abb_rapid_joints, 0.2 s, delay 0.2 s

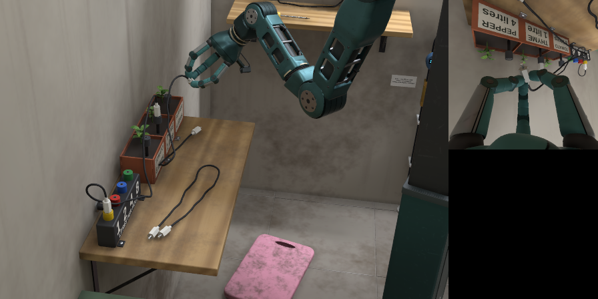R joints 23 14 112 14 -85 -112, 548 -53 176, 51 62 -60, -44 79 43, 5, tips 0 -6 147, 17 10 153, -6 3 149. Torso joints 812. Base. Camera -303 1299 955, 41 -74 -53, -87 -49 2
MoveAbsJ [23.5,13.7,111.6,13.8,-84.9,-111.8], vmax, fine, tool0;
g_MoveTo 4.9;
Set_thumb [0.0,-6.1,146.7];
Set_index [16.7,9.6,152.6];
Set_middle [-6.0,3.5,148.8];
Set_torso [811.7];
Set_base [0.0,0.0,0.0];

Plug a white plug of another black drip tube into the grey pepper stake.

MoveAbsJ [25.0,12.5,105.8,22.1,-73.3,-102.1], vmax, fine, tool0;
g_MoveTo 17.4;
Set_thumb [0.0,8.0,137.6];
Set_index [-18.4,-10.4,125.5];
Set_middle [19.1,-10.6,126.8];
Set_base [-0.1,0.0,0.0];
